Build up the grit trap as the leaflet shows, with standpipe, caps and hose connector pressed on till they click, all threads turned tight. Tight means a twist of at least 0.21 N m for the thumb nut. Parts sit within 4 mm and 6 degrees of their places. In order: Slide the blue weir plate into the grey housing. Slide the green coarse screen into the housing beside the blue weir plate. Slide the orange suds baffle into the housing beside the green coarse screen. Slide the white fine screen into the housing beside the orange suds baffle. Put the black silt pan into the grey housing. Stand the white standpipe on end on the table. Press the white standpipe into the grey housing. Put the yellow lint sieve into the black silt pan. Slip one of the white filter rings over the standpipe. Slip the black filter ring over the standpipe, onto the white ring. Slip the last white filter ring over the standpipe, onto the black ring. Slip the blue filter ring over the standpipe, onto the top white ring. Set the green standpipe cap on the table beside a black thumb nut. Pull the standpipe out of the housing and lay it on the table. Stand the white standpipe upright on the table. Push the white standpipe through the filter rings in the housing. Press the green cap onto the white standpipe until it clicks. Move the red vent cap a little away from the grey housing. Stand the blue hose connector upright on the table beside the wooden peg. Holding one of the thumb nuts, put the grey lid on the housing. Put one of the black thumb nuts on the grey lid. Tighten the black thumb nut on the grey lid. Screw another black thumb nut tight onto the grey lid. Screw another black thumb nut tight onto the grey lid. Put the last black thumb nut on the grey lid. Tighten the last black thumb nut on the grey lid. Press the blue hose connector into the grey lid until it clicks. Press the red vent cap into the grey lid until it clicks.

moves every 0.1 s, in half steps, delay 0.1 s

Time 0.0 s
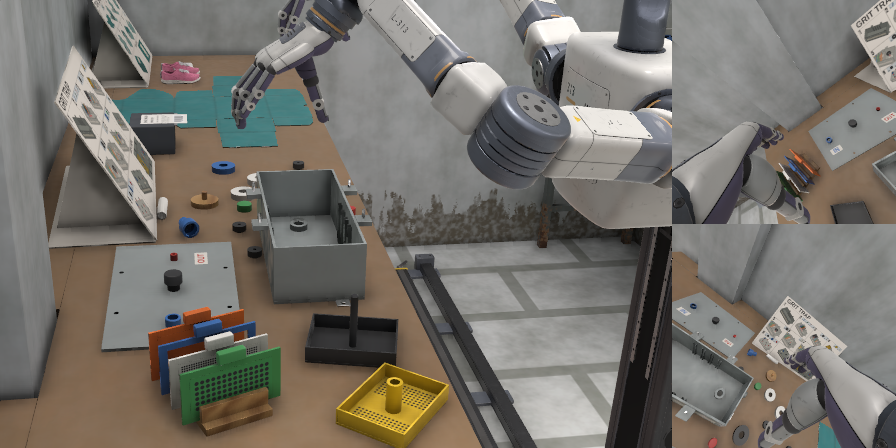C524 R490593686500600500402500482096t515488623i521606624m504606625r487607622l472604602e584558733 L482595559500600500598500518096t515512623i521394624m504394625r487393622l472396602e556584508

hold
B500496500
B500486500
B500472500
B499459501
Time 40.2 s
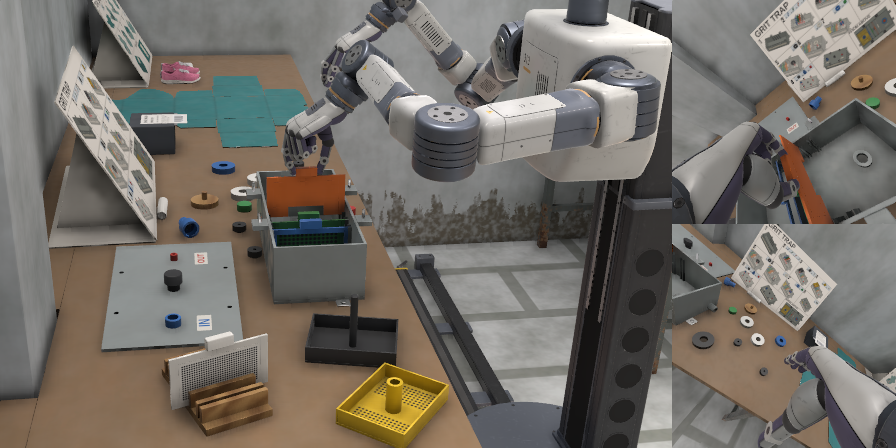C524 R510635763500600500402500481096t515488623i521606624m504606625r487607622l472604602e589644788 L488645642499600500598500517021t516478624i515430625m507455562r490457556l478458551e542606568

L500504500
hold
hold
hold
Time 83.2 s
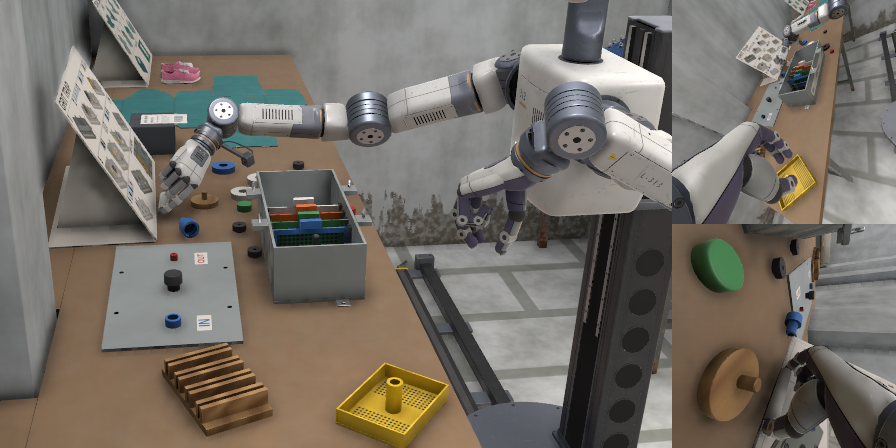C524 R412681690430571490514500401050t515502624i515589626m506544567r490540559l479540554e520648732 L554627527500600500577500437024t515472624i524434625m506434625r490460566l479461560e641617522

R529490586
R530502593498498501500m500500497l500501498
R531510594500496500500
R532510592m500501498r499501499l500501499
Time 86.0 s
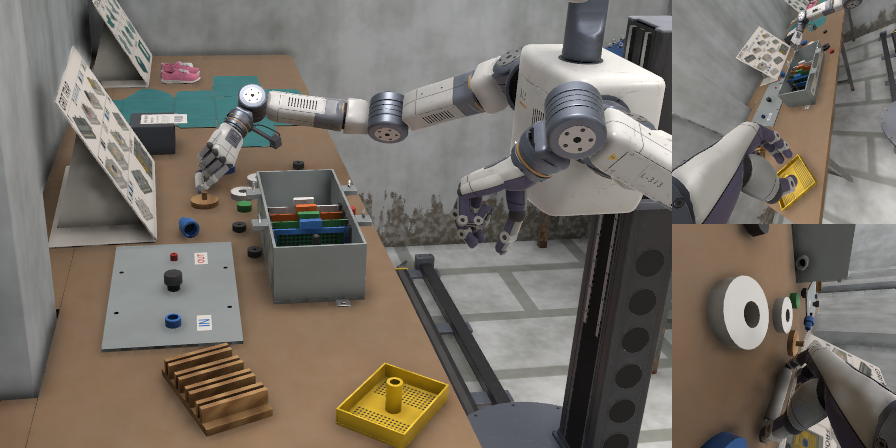C524 R425686727430571488518500402066t515491624i515600625m506544567r490541558l478540553e532654755 L554627527500600500577500437024t515472624i524434625m506434625r490460566l479461560e641617522

Rm500500505r500500506l500501504
Ri500503499r500499505l501499504
Rm500501502r500500504l501499504
Rr500500502
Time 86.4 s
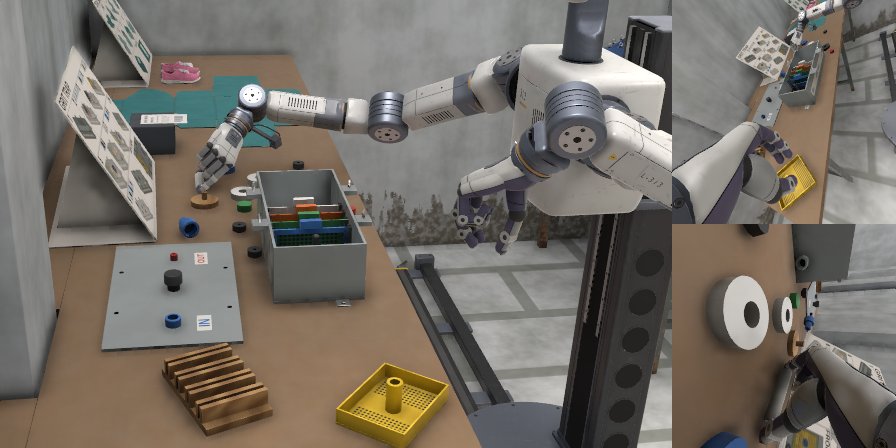C524 R425686727430571488518500402062t515493624i516597626m506543573r490540564l478540557e532654755 L554627527500600500577500437024t515472624i524434625m506434625r490460566l479461560e641617522

hold
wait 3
R506484500
R513470502
R515464503
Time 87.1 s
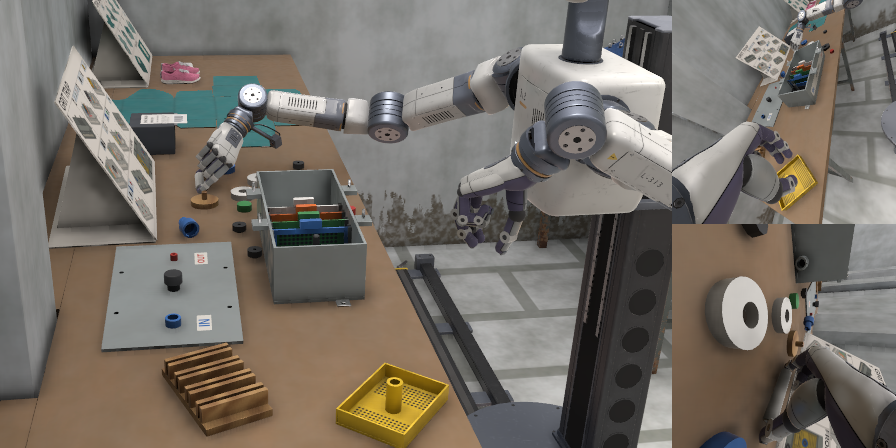C524 R426685727430571488518500402063t515493624i516597626m506544574r490540566l479539559e532654755 L554627527500600500577500437024t515472624i524434625m506434625r490460566l479461560e641617522

R513470502
R507482502
hold
hold
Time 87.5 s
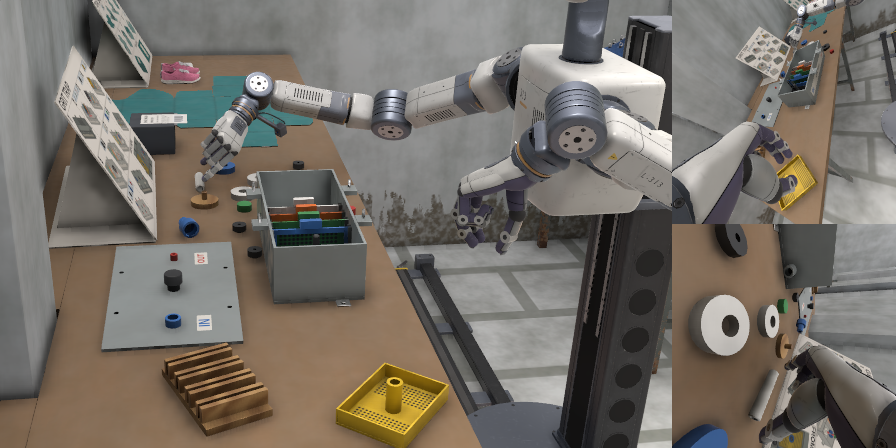C524 R428679728430571488518501402063t515493624i516597626m506544574r490540566l479539559e534654759 L554627527500600500577500437024t515472624i524434625m506434625r490460566l479461560e641617522

hold
R500496500 L500496500
R500482500e500482500 L500482500e497486500
R500466500e500464500 L500466500e500466500
R500452500e500454500 L500452500e500454500
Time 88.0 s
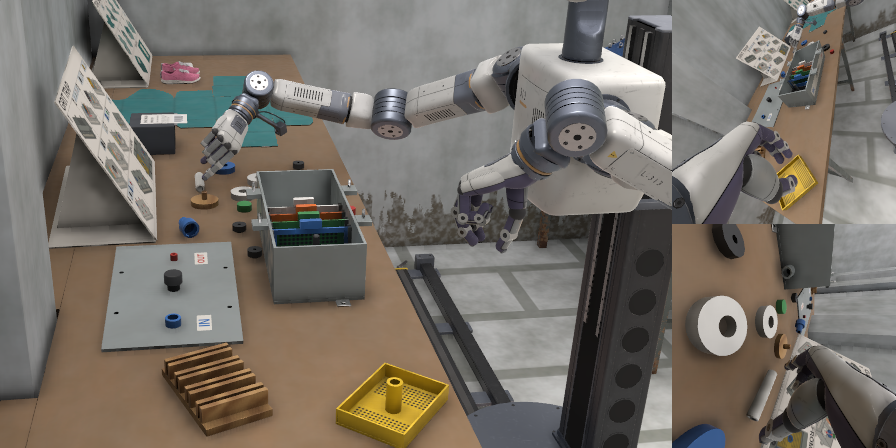C524 R428676728430571488518500402063t515493624i516597626m506544574r490540566l479539559e534650759 L554624527500600500577500437024t515472624i524434625m506434625r490460566l479461560e641614522

R500448500e498452501 L501448502e496454498
R500448500e498454501 L500448500e496456498
R500456500e500458500 L499454498e497458500
R500468500e502462499 L500468500e503460500
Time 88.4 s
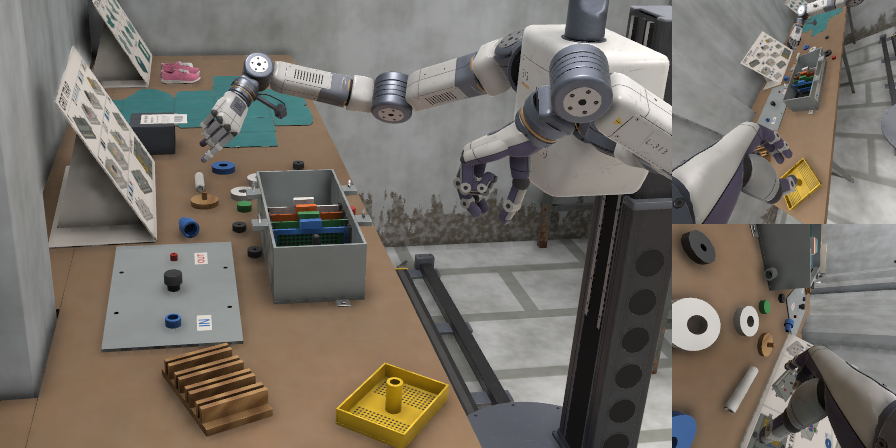C524 R428665728430571488518500402063t515493624i516597626m506544574r490540566l479539559e534640759 L554613527500600500577500437024t515472624i524434625m506434625r490460566l479461560e640604522

R500484500e502474499 L500484500e507472502
hold
hold
hold
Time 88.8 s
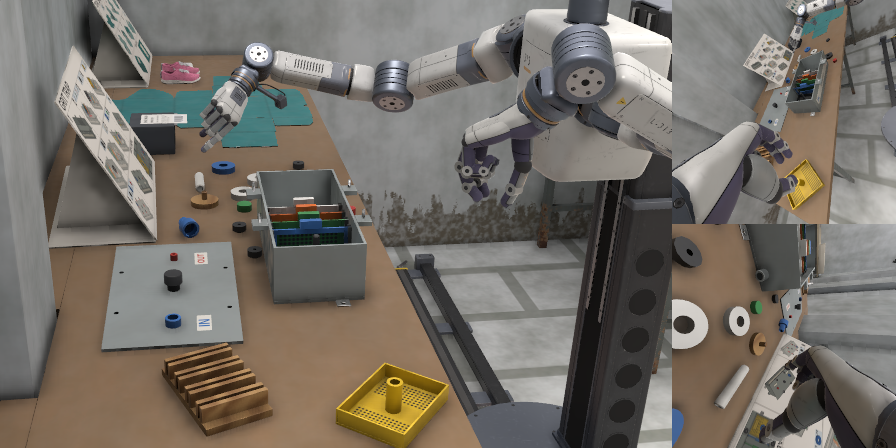C524 R428662728430571488518500402063t515493624i516597626m506544574r490540566l479539559e534637759 L554610527500600500577500437024t515472624i524434625m506434625r490460566l479461560e641601522

hold
R502486499500506500500t500503500i500502499
R500480494500518497500t500511500i500493499
R499494490500534494500t500511500
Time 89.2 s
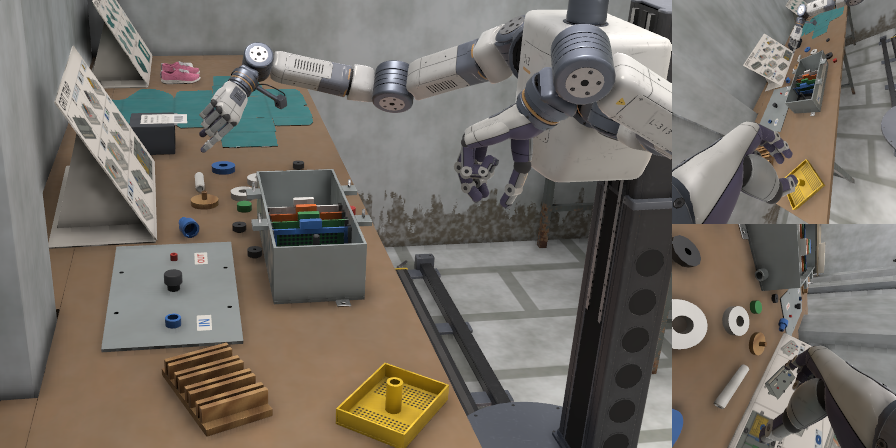C524 R428660728430571490514500401060t515495625i516596627m506544574r490540566l479539559e535637760 L554610527500600500577500437024t515472624i524434625m506434625r490460566l479461560e641601522

R498512486501548492500t500510500
R496520483498554491500t500510500i500492499
R496522483498558491500t499510500i499489500
R496522483498558491500t500509500i500488500
